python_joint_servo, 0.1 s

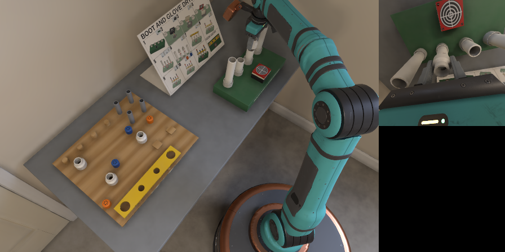R joints 27 12 90 0 78 -42, 700 -322 161, 0 0 -100, -27 96 0, 41. Base. Camera 156 432 989, 40 -30 -87, -60 -80 0
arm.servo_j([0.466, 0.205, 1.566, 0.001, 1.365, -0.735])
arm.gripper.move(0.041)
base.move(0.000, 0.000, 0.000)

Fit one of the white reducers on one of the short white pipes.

arm.servo_j([0.465, 0.208, 1.592, 0.001, 1.336, -0.734])
arm.gripper.move(0.031)
